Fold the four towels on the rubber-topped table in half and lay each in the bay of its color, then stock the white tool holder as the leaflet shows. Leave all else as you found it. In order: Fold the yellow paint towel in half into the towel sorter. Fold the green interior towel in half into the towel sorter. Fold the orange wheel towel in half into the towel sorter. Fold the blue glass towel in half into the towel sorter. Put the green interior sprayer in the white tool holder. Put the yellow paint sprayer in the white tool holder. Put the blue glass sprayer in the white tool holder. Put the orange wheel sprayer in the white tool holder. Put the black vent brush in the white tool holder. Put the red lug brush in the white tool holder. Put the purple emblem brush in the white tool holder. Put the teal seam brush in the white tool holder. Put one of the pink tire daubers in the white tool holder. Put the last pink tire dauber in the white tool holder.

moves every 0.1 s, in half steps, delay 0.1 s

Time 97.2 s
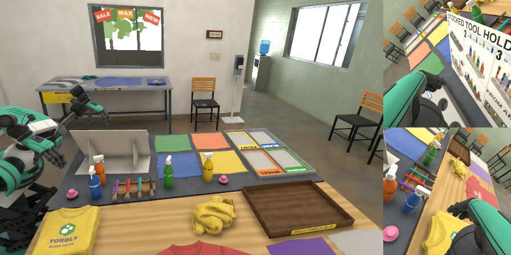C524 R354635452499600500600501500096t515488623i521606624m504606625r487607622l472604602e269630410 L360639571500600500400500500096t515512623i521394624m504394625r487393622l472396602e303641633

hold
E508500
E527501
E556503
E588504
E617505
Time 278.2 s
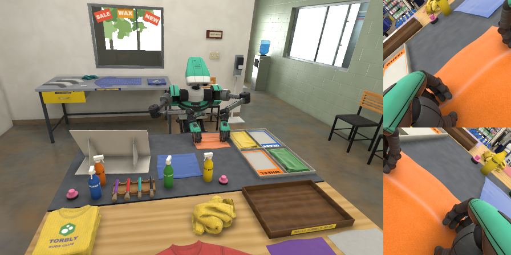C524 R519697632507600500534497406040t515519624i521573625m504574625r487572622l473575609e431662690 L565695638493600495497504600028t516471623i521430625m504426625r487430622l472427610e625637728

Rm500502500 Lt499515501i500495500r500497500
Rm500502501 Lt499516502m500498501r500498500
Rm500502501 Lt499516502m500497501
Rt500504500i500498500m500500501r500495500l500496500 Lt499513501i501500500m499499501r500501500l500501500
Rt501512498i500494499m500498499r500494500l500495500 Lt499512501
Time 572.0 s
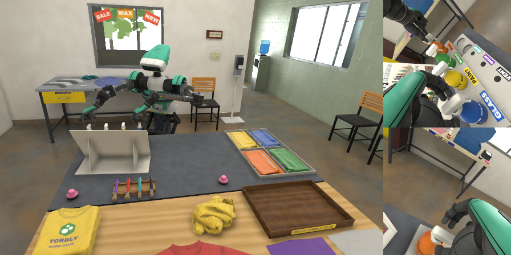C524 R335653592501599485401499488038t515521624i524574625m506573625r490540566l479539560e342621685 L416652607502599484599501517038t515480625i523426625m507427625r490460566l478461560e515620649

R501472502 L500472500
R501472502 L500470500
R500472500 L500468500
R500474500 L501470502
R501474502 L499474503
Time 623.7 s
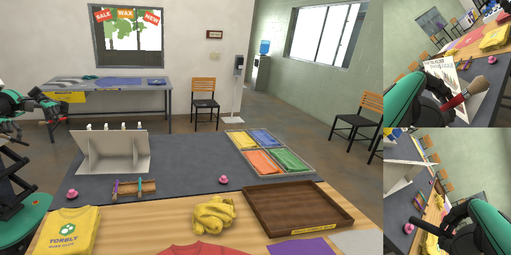C524 R292630491548581466587461529010t516536624i524561625m506561625r490543556l478542551e192639451 L296635567533593481420538547010t515464623i524439624m507438625r490457556l478458551e258649658

B496529493
B495535492
Rt500518493m499491496 B494540491
B494544490
B493549489
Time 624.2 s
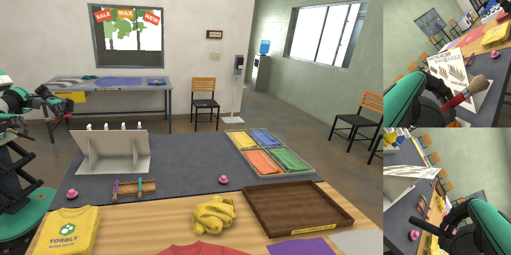C524 R291630507547581465588461526010t516536624i524561625m506561625r490543556l478542551e189639468 L297635582532593480422538549010t516464623i524439624m507438625r490457556l478458551e261649673

B493553489
B492556488
B492558487
B492561486
B492562486
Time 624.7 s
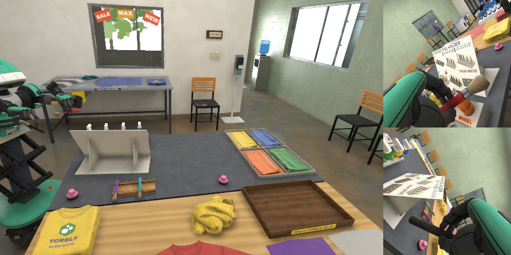C524 R289629531545581462589461522010t516536623i524561625m506561625r490543556l478542551e186639496 L298634606531593478424538553010t516464623i524439624m507438625r490457556l478458551e267649697

B491563486
B491563486
B492563486
B492562486
B492560487
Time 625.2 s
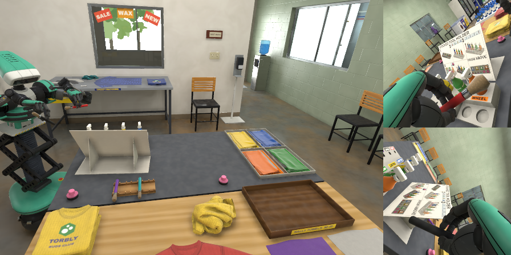C524 R289629559543581460590461518010t516536623i524561625m506561625r490543556l478542551e184639529 L302634634530592477427538557010t516464623i524439624m507438625r490457556l478458551e275649726

B492558487
B493555488
B493552489
B493548490
B494543490
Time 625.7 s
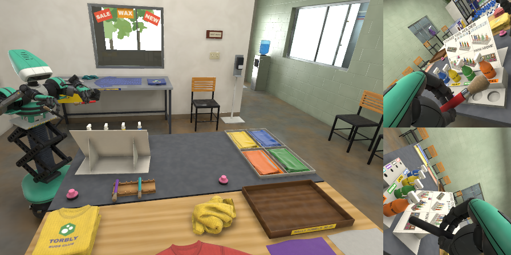C524 R290629584541581458591461514010t516536623i524561625m506561625r490543556l478542551e184639559 L307635658529593475430538560010t516464623i524439624m507438625r490457556l478458551e284649752

B495538491
B496533493
B496528494
B497522495
B498516496
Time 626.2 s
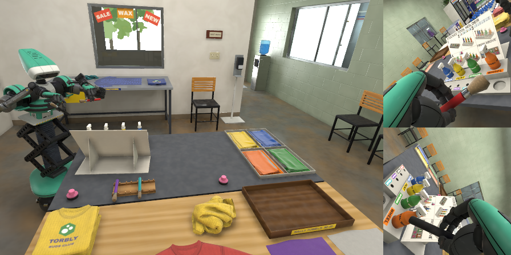C524 R291629599540581457591461511010t516536623i524561625m506561625r490543556l478542551e184639579 L310635672528593474431538562010t516464623i524439624m507438625r490457556l478458551e291649768

B499509498
B499504499
B503504498
B508509496
B513516493
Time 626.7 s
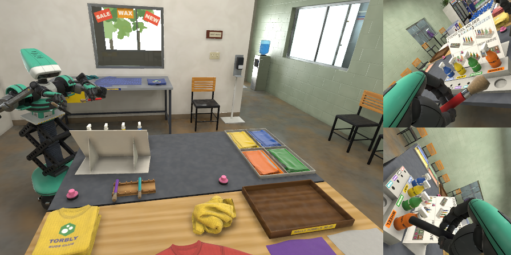C524 R291629601540581457591460510010t516536623i524561625m506561625r490543556l478542551e185639584 L311634674528592474432538563010t516464623i524439624m507438625r490457556l478458551e293649772

B518522489
B523528486
B527533484
B531538482
B534542480
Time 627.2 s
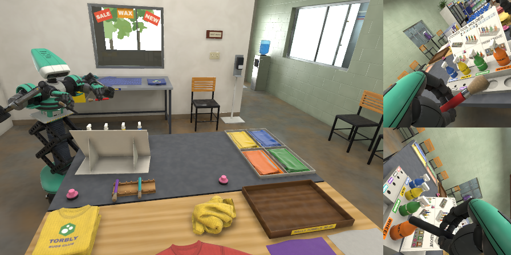C524 R303629605537581455592461506010t516536623i524561625m506561625r490543556l478542551e194639592 L326634677527592473435538566010t516464623i524439624m507438625r490457556l478458551e310649775

B537545479
B539547478
B540548477
B541548477
B540548477
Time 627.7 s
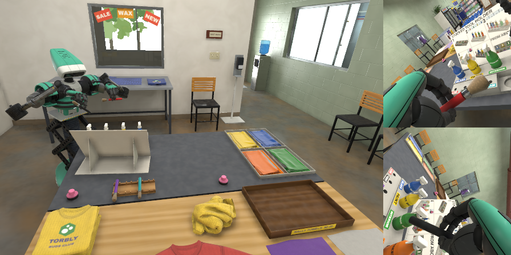C524 R323629611533581452592461498010t516536623i524561625m506561625r490543556l478542551e212639605 L352635681524593471441538571010t516464623i524439624m507438625r490457556l478458551e343649779

B539547477
Rt499517493m500492497 B537545478
B535542480
B531538482
B528534484
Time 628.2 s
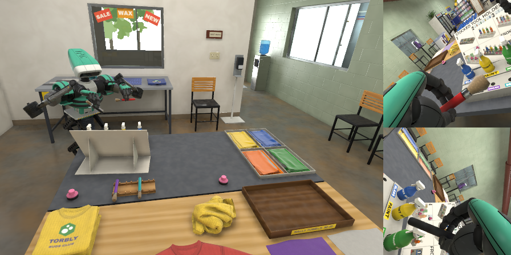C524 R342629614529581449592461491010t514536623i524561625m506562625r490543556l478542551e232639618 L377635681522593469447538576010t516464623i524439624m507438625r490457556l478458551e377649780

B523529487
B518523489
B513516492
Rt501517494m500490496 B509510495
hold
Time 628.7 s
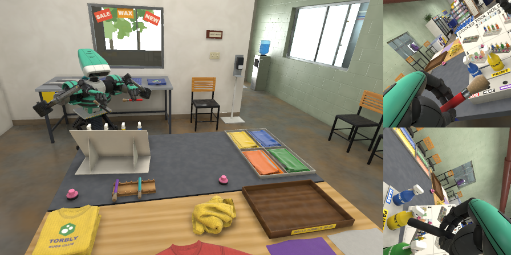C524 R353629615527581448591461487010t514537623i524561625m506562625r490543556l478542551e244639624 L390635681520593468450538578010t516464623i524439624m507438625r490457556l478458551e396649779

hold
hold
hold
hold
hold
